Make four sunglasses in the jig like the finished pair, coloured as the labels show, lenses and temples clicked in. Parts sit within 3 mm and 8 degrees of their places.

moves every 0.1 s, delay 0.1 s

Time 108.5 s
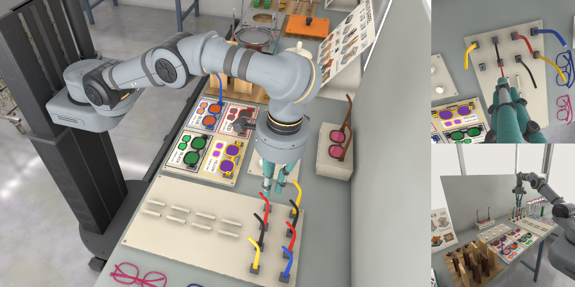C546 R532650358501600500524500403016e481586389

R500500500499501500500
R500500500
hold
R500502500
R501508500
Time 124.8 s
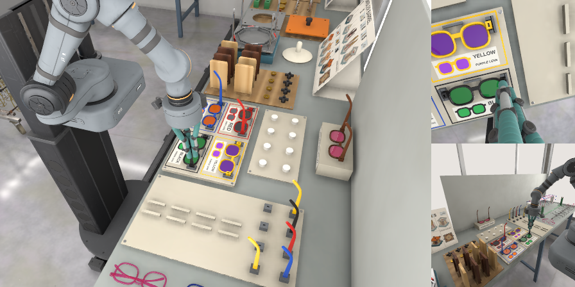C546 R481677410509600497522496403005e432563412

hold
hold
R500504500
R500501500500500500510
R500500500
hold
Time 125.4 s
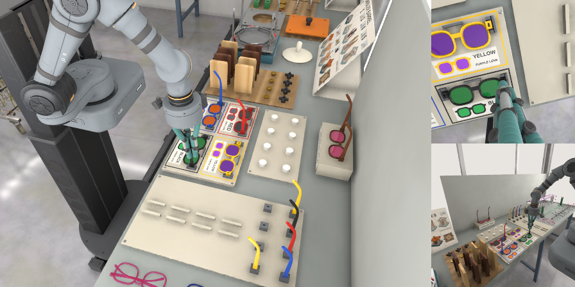C546 R481677410508600498522496403005e432563412

hold
R500498500
R500491500
R500481500
R500466500
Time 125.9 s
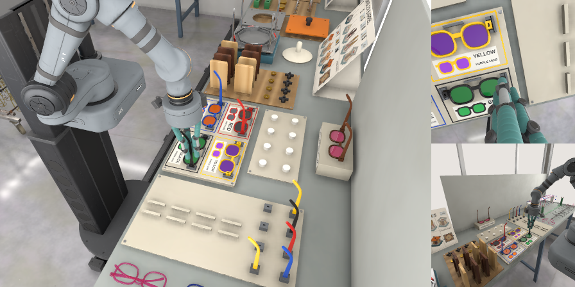C546 R481675410508600498522496403016e431562412

R501454499
R502451496
R505455490
R512471476
R519486461499500500500
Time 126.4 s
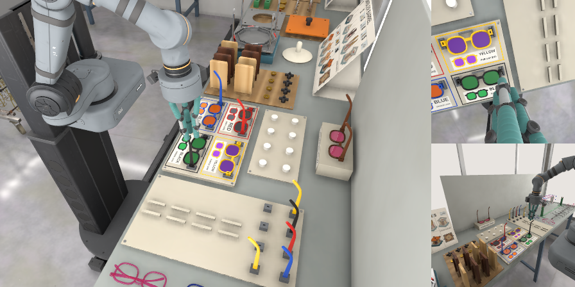C546 R482652408509600498523496403016e422555411

R523497452499500499500
R523501450
R524501448499500499500
R525501448
R525501449498500498500
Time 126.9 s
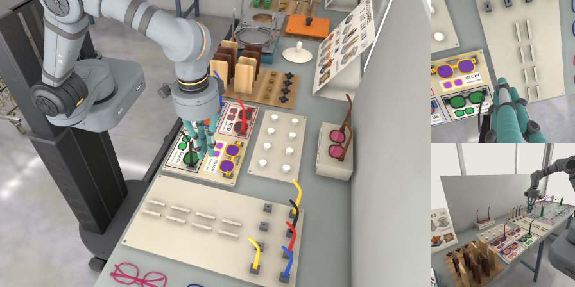C546 R494649384510600498523496403016e433559402

R524501449e523518476
R524500449499500498500e525522473
R524501449499500498500
R525501448498500498500
R525501451
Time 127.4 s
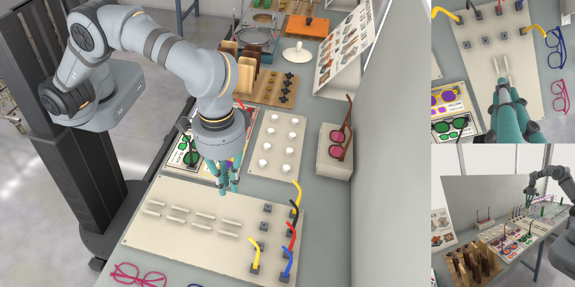C546 R507649356512599498523495403016e448570387

R523501454498500498500
R520501459
R514500470
R510500481
R506500490
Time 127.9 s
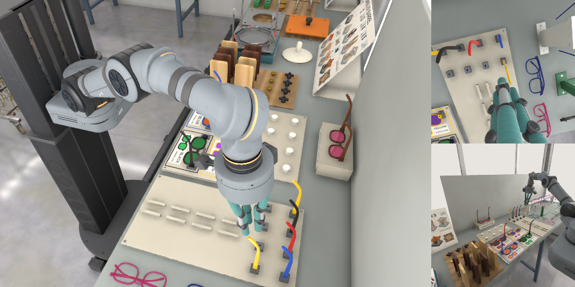C546 R518649333514599497523493403016e464585374

R503500495499500499500
hold
hold
hold
hold
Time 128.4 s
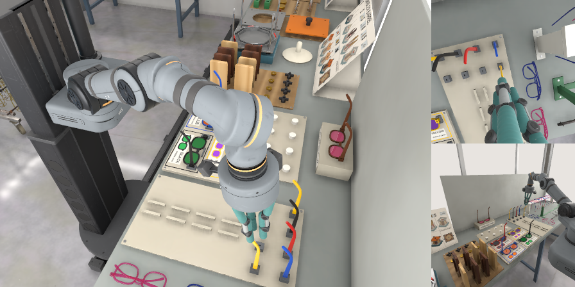C546 R520649330515599496523492403016e467588373

R502507499
R503516498
R506530498
R508541498
R507542498e500519495
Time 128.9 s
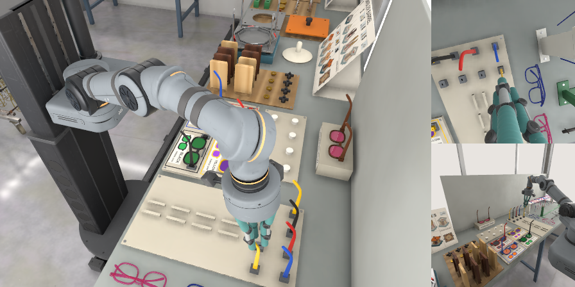C546 R522659330515599496523493403016e467590372

R506536498
R504525498
R503516499
R502508500
R500503500
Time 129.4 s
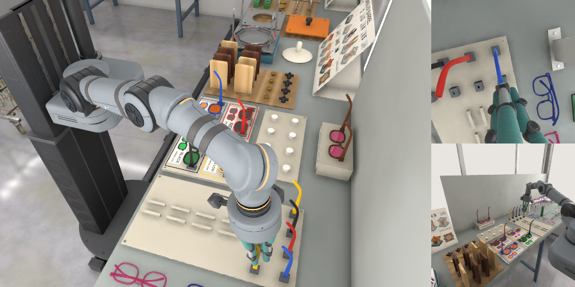C546 R524674329515599496523493403016e468599370

hold
R500500500
hold
R500500500500500500484
hold
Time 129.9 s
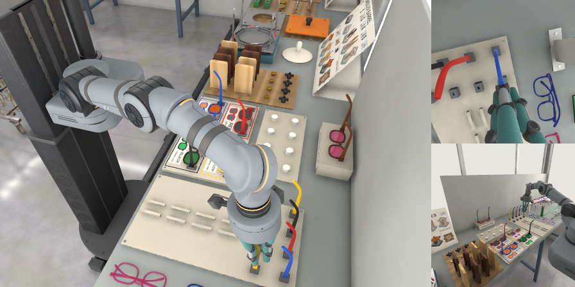C546 R525674329515599496523492403016e468599370

hold
hold
hold
hold
hold
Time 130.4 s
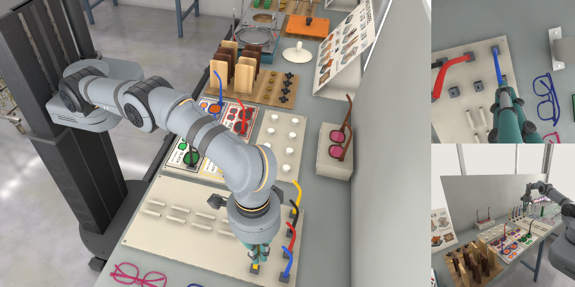C546 R524674329515599496523492403006e468599370

hold
R502495500
R501487500
R501481506
R500480518
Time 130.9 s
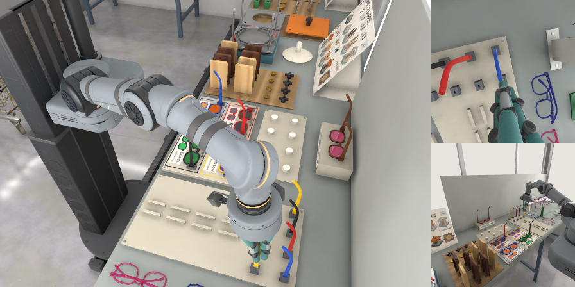C546 R524671329515599496523492403005e468598370

R499486532
R498495545e484477524
R497501552e482481527
R497503555
R498502556
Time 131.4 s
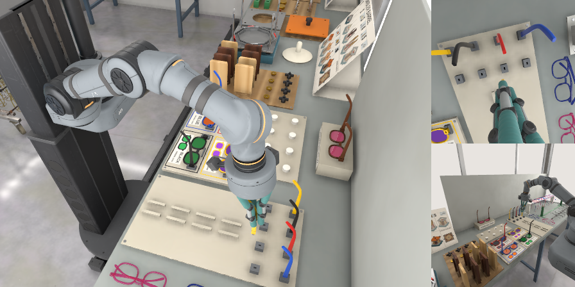C546 R523667351515599494522491403005e461586381

R499503557
R498502556
R498502556
R498502554e492493527
R498503554
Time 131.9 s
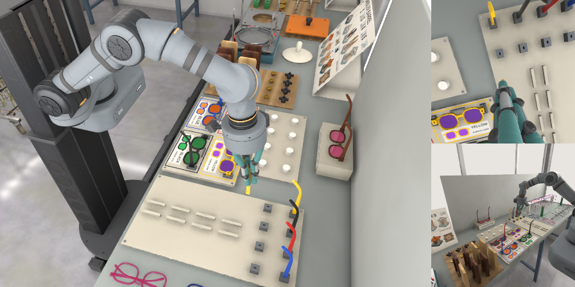C546 R522668382515599495522491403005e456578397

R498503555
R498502555
R498502555
R498502555
R498502552e500502525
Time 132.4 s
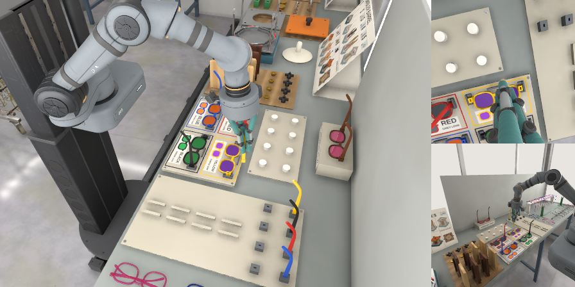C546 R520669412515599495522492403005e455575412

R498502547
R498502537501500499500
R499501526
R499500515
R500500507
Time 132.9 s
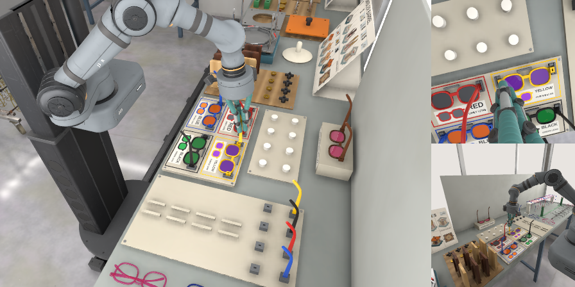C546 R519670432516599495522492403005e455575423

hold
hold
R500500500
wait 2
R499501500500501501500
R499501500501502501500
R499500500501502501500
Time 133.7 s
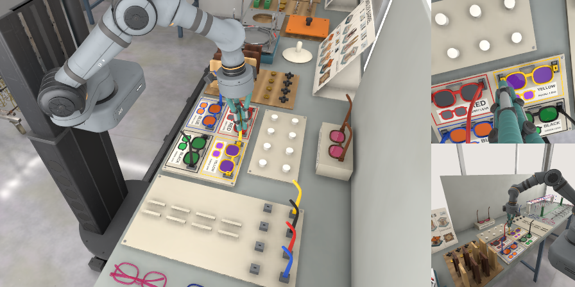C546 R519670433515599495522492403005e455575424

R498500500501502501500
R499501500
R500502500
R500503500
R500503500
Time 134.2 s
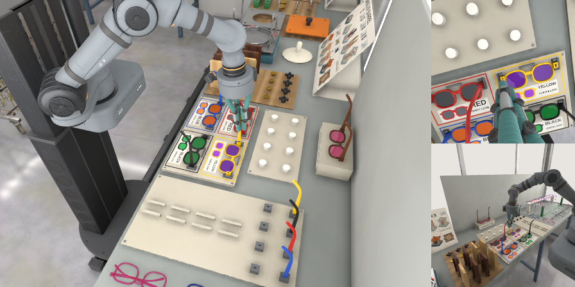C546 R519671433514599496519494402005e455575424

R500503500
R500504500
R500506500
R500509500
R499509500
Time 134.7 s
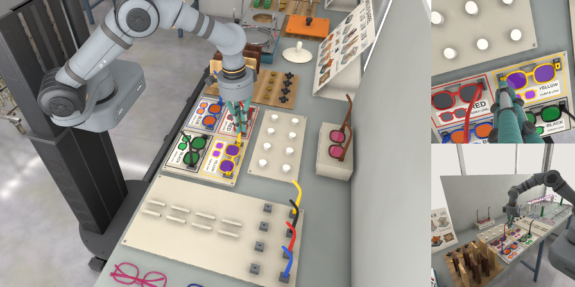C546 R519673433514599496519494402005e456576424

R499509500
hold
R500509500
hold
hold
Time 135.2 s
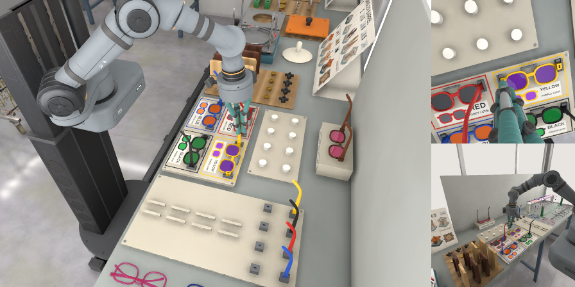C546 R519674433514599496519493402005e457577424

R500505500
R500501500500500500510
hold
hold
R500499500
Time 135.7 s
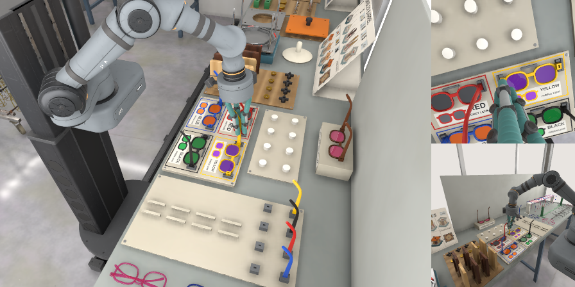C546 R519674433513599496519493402013e456577424

R500497500
R500490500
R500481500
R500465500
R500454498
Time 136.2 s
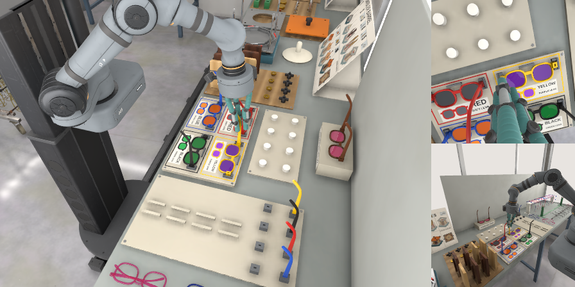C546 R518668433514599496519494402016e455575424

R501458487
R503468475500500499500
R506482459499500498500
R507494448498500497500
R508499444498500497500e497505477
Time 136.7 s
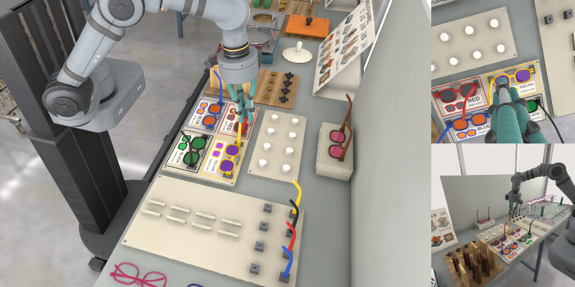C546 R520651420516599496519492402016e451567418

R507499443499499497500e498508475
R507498444499499497500
R507498444498500496500
R508499444498500496500
R508499444498499496500
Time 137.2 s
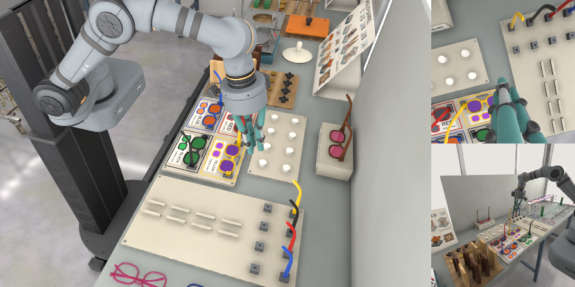C546 R525650389522597494520489403016e451570405

R507498444498499496500
R507498444498500496500
R508499445498500496500
R508499445498499496500e508517473
R507498445498499496500e509519472
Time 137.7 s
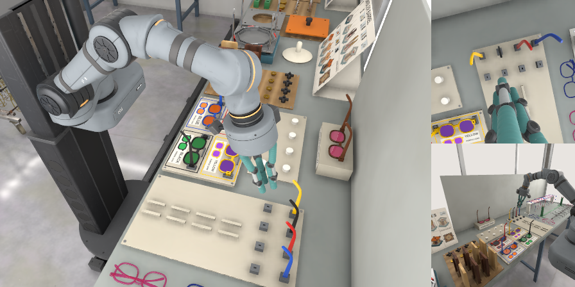C546 R529649358529595492521486403016e454575390

R507498444498500496500
R507499449498500496500
R506499455498500497500
R505499466498500498500
R503499479499500498500
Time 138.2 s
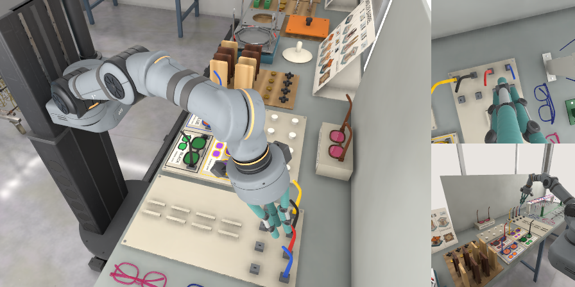C546 R533648331535593491521483404016e461586375

R502499489
R501499495
R501500498
R500500499
hold
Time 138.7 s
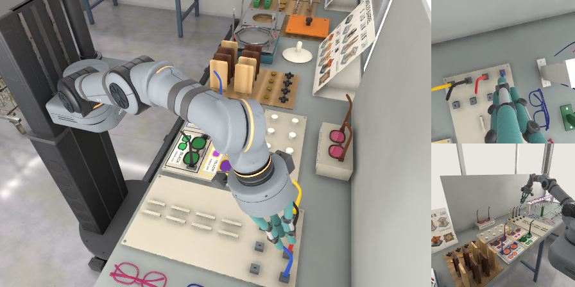C546 R534648327536593490521482404016e463589372

hold
R502506500
R505513499
R510523497
R513531496
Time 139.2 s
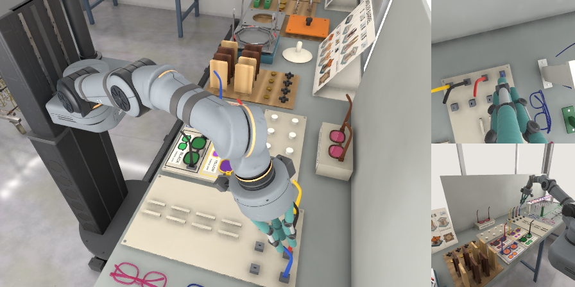C546 R535652326536593490521482404016e464590372

R513533496499501500500
R511528496
R507518497
R504511498
R503506499
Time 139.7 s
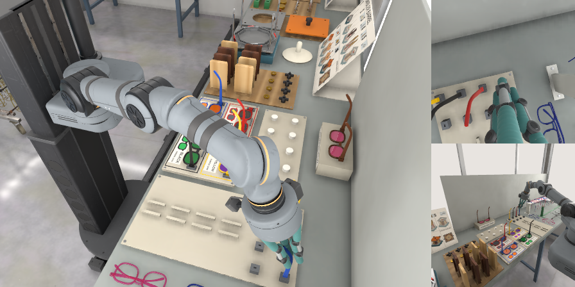C546 R541666324536593489520481404016e469599370

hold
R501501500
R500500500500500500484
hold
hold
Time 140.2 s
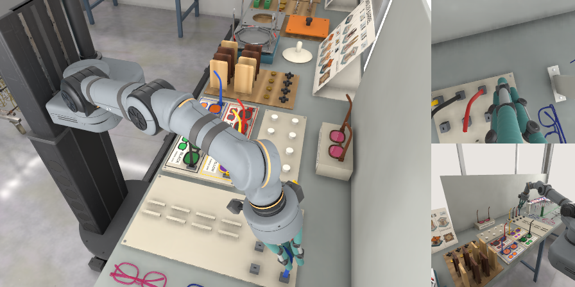C546 R541668324536593489520481404012e469601370

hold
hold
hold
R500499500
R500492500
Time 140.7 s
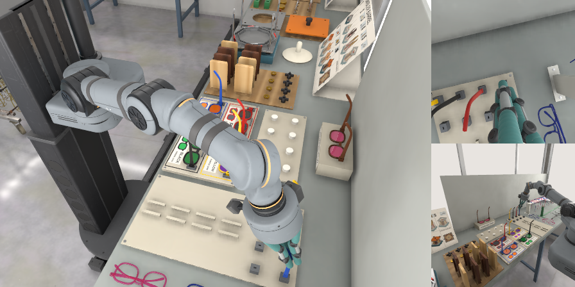C546 R541668324536593489520481404006e469600370

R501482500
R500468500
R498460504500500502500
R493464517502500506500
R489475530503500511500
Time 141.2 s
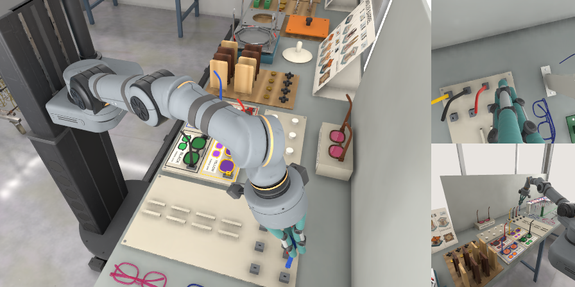C546 R540653325535593490520482404007e471596372

R484487542503500516500
R480495551504501519500
R478499553504500518500
R479500553504500515500
R480503551503500509500e485469525
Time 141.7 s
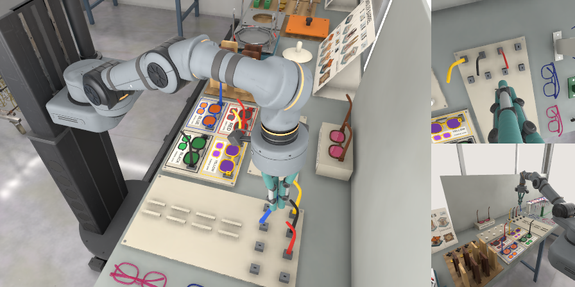C546 R532647349508600495524493403005e478586385

R481505548
R481506548
R482506551
R483506552
R482505552
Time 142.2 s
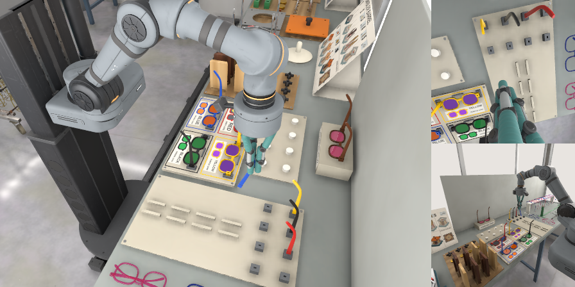C546 R521650376503600496524496403005e466569399

R482505551
R482505550
R482506550
R483506551
R483505551
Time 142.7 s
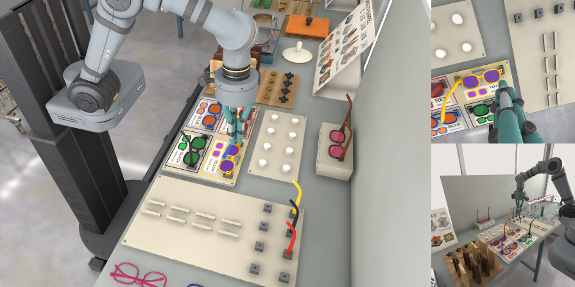C546 R511653404503600496524496403005e455560412

R483505550501500500500
R483507551501500498500
R483508550500500495500
R484510551498500490500
R485513550497500485500
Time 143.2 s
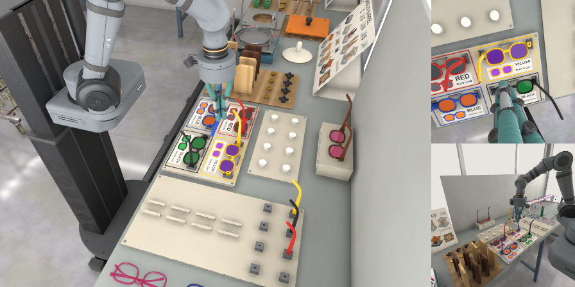C546 R502657432509599495523493403005e446555422

R486513547498500484500
R487511541498500486500e488501514
R490509531499500490500e492504512
R493506520500501494500e496503510
R497503511501501497500
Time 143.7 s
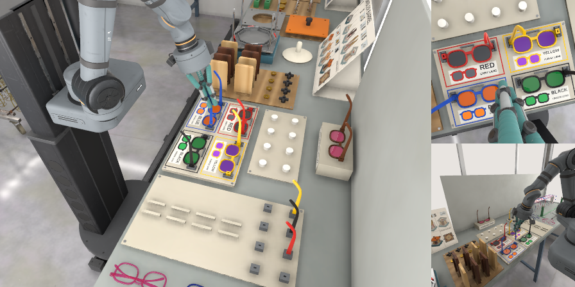C546 R495663453534593489521481404005e438554430

R500502505
R500501501500500499500
hold
hold
hold
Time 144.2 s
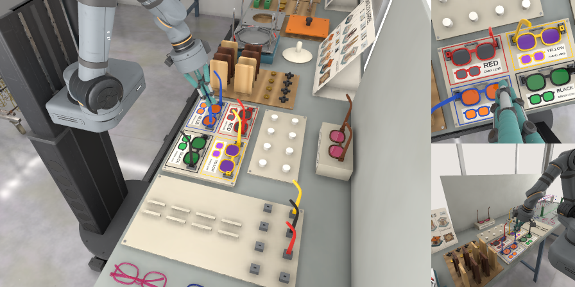C546 R494663455536593489520481404005e438555432

R500502500501501501500
R499503500
R499503499501501501500
R500503499
R500504500
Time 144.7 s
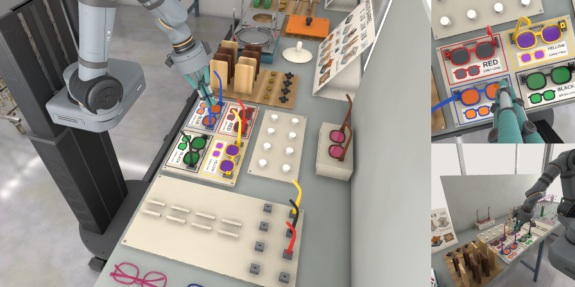C546 R494664455535593490519483403005e438555432

R500504500
R500506500
R499508500
R500508500
R500508500
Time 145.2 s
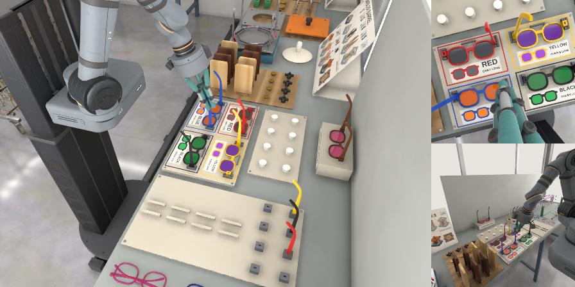C546 R494667455535593490519482403005e439556434

hold
hold
R501504500
R500501500500500501510
hold
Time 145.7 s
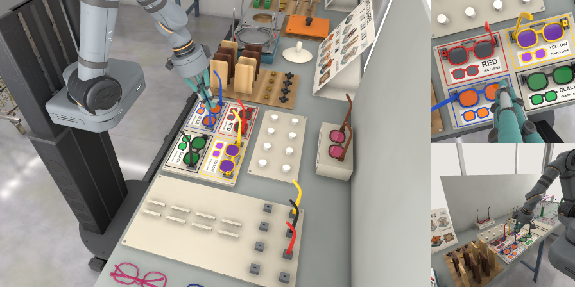C546 R494667455535593490519482403006e439556434

R500500500
hold
R500498500
R501492500
R501483500
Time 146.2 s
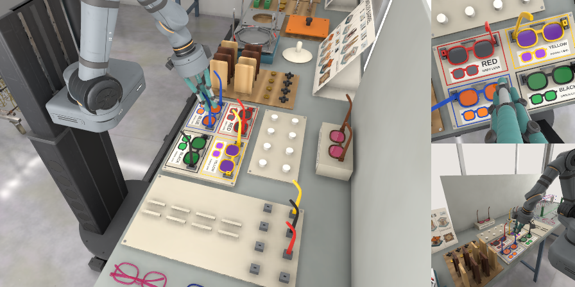C546 R494667455534593490519482403016e439556434

R501470499
R502461495
R508467484
R514478471500500501500
R520490460500500502500
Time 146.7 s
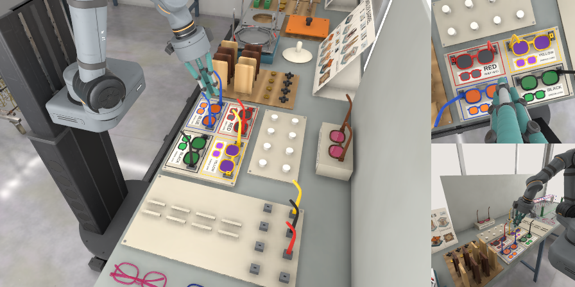C546 R496651450534594490519483403016e433552425

R523497455500500502500
R524500453500500502500
R523500452500500502500
R523499452
R524499452499500501500
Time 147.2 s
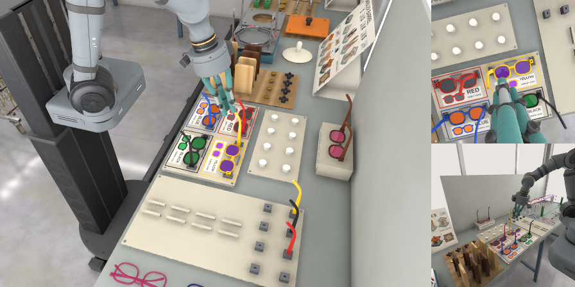C546 R509649426529595492520486403016e435553420

R523500453499500502500
R523501453500500502500
R524500452500500502500
R523500453
R523500454499499501500
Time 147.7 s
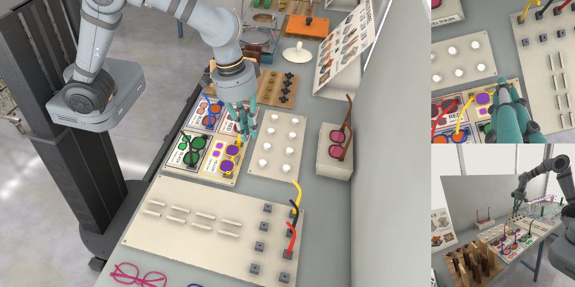C546 R522649400525597493521488403016e447557412

R523500453500499502500
R524500453500500502500
R524500453499500502500
R523500454499500502500
R523500454500500501500
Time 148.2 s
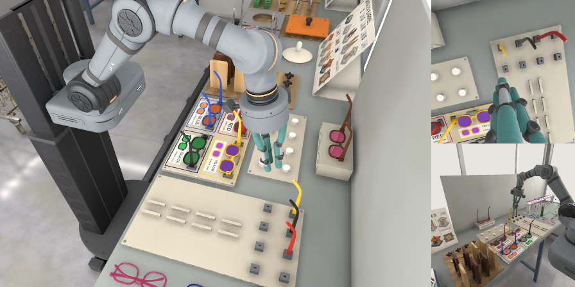C546 R535649374520598494522490403016e463567401

R521500458500500501500
R518499464499500501500
R514499476
R509499485
R505499491
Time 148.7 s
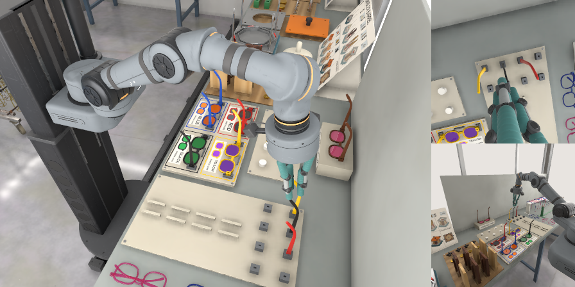C546 R544649356518598495523491403016e480584390

hold
hold
R501499499500500500500
hold
hold
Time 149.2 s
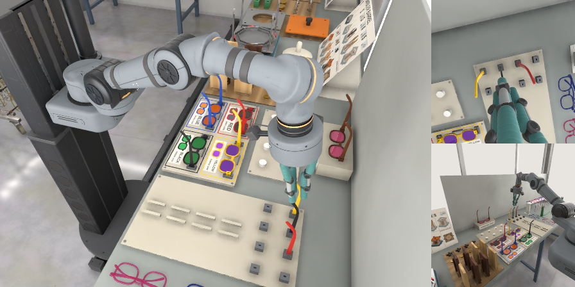C546 R545649354518598495523491403016e482587389

R502507501
R503515500
R506528498
R508538497
R508540498
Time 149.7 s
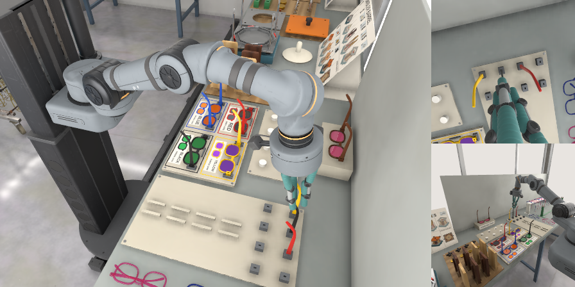C546 R547658354518598495523491403016e483589388

R507534498
R505523498e502514496
R503515498
R502507499
R501503500
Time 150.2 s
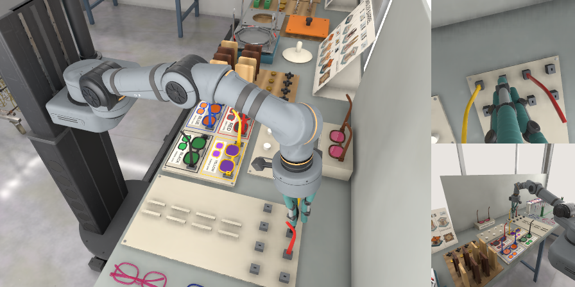C546 R550672353518598495523491403016e485597386

hold
hold
hold
R500500500500500500484
hold
hold
